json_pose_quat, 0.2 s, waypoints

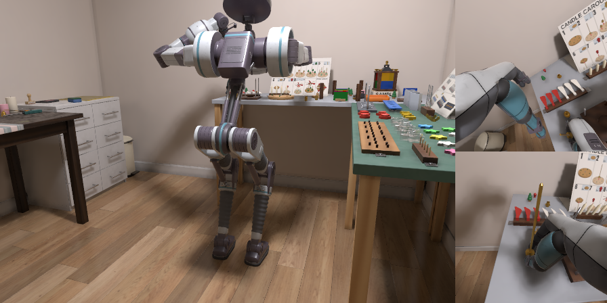R 628 265 826, 14 40 -91, 94 -34 -1, 8, tips 21 37 153, 24 76 155, 9 54 87. L 709 285 1092, 0 0 -100, -100 0 0, 119, tips 22 14 152, 30 -130 154, 6 -130 154. Base. Camera -1533 -490 1032, 91 33 -26, 33 -94 -2
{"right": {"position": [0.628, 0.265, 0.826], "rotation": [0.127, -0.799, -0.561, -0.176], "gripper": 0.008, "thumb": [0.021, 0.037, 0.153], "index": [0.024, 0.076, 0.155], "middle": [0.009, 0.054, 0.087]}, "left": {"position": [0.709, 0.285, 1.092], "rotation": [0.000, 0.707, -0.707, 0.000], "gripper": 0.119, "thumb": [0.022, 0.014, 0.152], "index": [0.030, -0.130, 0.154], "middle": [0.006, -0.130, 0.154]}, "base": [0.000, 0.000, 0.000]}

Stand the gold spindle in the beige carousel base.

{"right": {"position": [0.627, 0.264, 0.837], "gripper": 0.000, "thumb": [0.023, 0.053, 0.148], "index": [0.026, 0.061, 0.150], "middle": [0.009, 0.054, 0.084]}, "left": {"position": [0.709, 0.285, 1.093]}}
